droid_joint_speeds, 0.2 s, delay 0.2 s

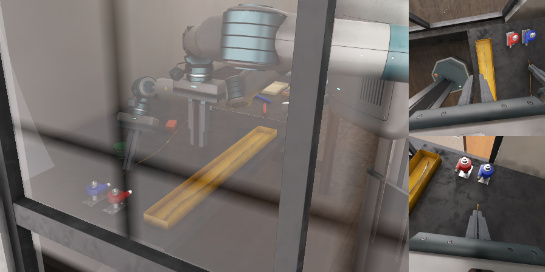R joints 8 49 1 94 -110 79 -43, 572 -485 36, 35 36 -87, 71 -70 0, 1. L joints 97 -13 -100 91 -83 79 -40, 438 -223 210, 0 0 -100, 59 -81 0, 16. Torso joints 820. Camera 836 731 654, -37 -85 -39, -92 39 1

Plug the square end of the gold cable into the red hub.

[-0.07, -0.22, -0.13, 0.53, -0.46, 0.09, 0.70, 1.00, -0.01, -0.01, 0.00, -0.01, 0.00, 0.00, -0.01, 0.88, 0.002]
